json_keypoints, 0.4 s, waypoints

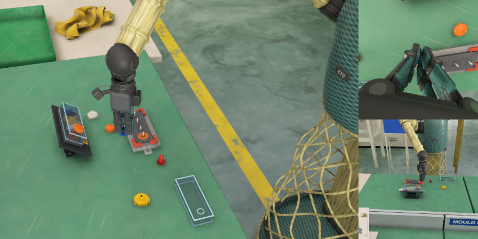R 834 -142 99, 1 0 -100, -50 -87 0, 7. Base. Camera 1098 850 961, -32 -71 -63, -93 37 4
{"arm": {"points": [832.4, -141.5, 219.4, 840.3, -130.4, 99.4, 827.0, -153.7, 99.4]}, "base": [0.0, 0.0, 0.000]}

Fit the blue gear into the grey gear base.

{"arm": {"points": [777.3, -245.4, 215.1, 779.6, -237.1, 95.0, 775.9, -256.7, 95.2]}}
